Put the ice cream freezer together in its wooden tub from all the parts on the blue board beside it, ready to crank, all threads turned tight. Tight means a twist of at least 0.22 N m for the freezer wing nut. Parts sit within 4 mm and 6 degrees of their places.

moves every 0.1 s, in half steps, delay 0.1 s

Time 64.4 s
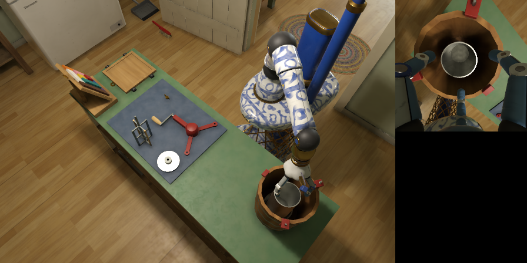C560 R579754338499596471414514550100t500444647i552530647m449529647e569673433

R423444543498514501500t500503500i491495500m509495500
R413452550497520499500t500504500i491494500m510495500
R410460552499524498500t500506500i490494500m510494500
R407466551500526500500t500507500i490494500m510494500
R405472552500526500500t500510500i489494500m511494500
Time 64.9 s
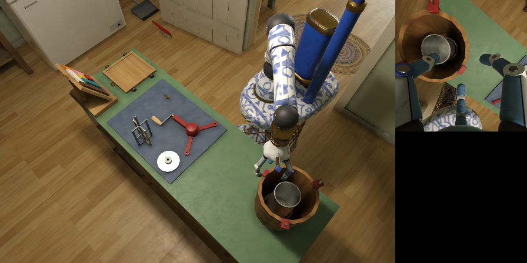C560 R558740350495595470424515563074t500451647i538522647m463522647e568667448

R404474555498526501500t500512500i490495500m506496500
R402478556498528501500t500512500i495497500m505497500
R402480556500530500500t500502500i497499499m503498499
R402484556500530500500t500508498i487493496m514492496
R402486556500530500500t500503500i498499500m502499500
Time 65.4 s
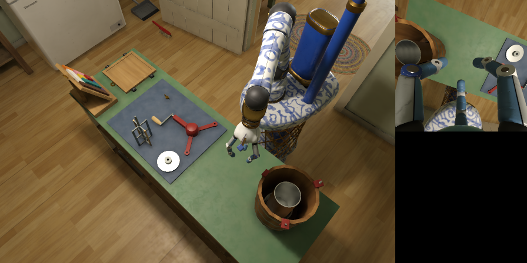C560 R533734365487595471442517580050t500464647i527516647m473516647e571664457

R402488556501530502500t500506499i495497499m505497499
R402490554500530500500t500501500i505502501m495503501
R402494554500532500500i504502501
R402496556500532500500t500500501
R402498556500532500500
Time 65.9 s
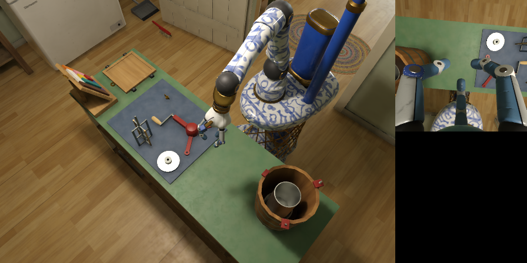C560 R506732380480595475466518593043t500469646i525515646m475515646e568664460

R402500556500532500500
R402502554498530501500
R402504554498530501500
R401508556498532501500
R402510556498532501500e452518501
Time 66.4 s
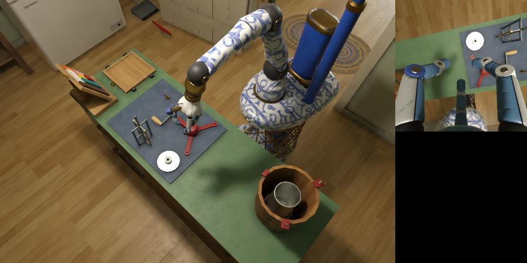C560 R480732395475595480494519598045t500469647i526515647m474515646e559666460

R402514556499530503500
R402516556501528502500
R403520553501528502500
R403526553501528502500
R405532552503528501500
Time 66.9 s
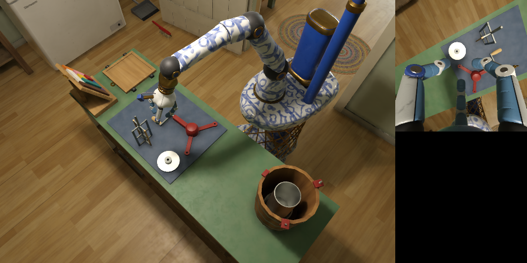C560 R452737411470595488523519595045t500469647i526515647m474515646e542674458

R407536551503526501500
R411542549504524503500
R414548548504524503500
R422556542505522502500
R436560533505516502500
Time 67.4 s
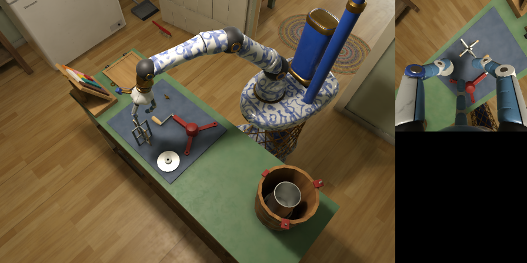C560 R431748424469595497542517589045t500469647i526515647m474515646e528685455

R458554523
R477544513501502502500
R491524504
hold
hold
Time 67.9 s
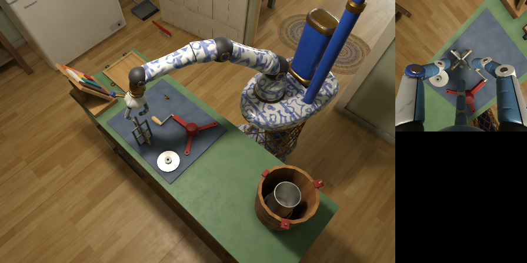C560 R423759428469595501547515587045t500469647i526515647m474515646e519695454

R500498500
R500502500t500503500i497498500m502499501
R501518502498502501500t500506500i495497500m503498501
R501536502m504498500
R501548502498502501500t500506500i495497500m505497500
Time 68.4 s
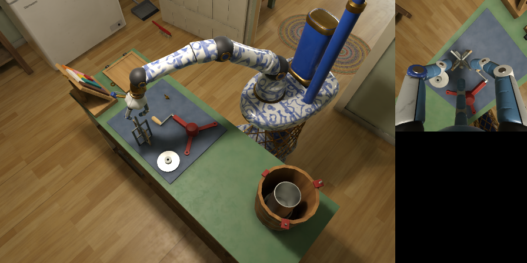C560 R423761428468595500547516587038t500474647i523513647m475514647e519695454

R501552502t500501499i498499499m502499499
R501544502t500506498i493496497m507496497
R500534500t500501500i499499500m502499500e494506505
R502518499t500503499i496498499m504497499
Rt500508497i490494496m511494496
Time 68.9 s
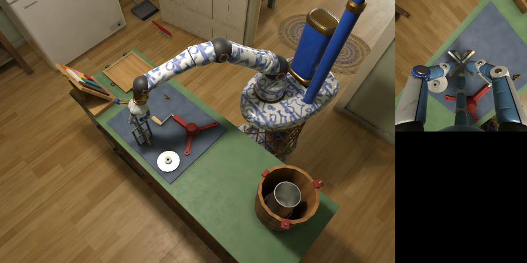C560 R423772428468595500548516586026t500479646i518510646m481511646e518696454

Rt500499501i501501501m499500501
Rt500498502i502501502m498501502
R500500500t500502502i501500503m501500503
Rt500509501m507496501
Rt500505500i496498500m504498500
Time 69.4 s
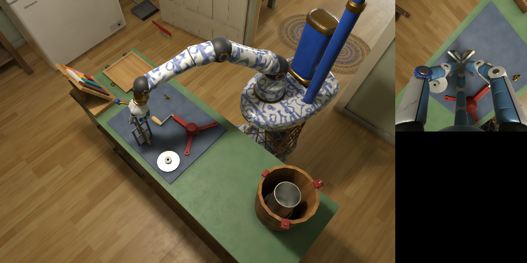C560 R423772428468595500548516586019t500483647i515509647m485509647e518696455

Rt500505500i495498500m505497500
Rt500502499i498499499m503499499
Rt500507497i492496496m509495496
Rt500512494i487492492m514492491
Rt500513493i485491490m515491489
Rt500513493i485491490m516491489
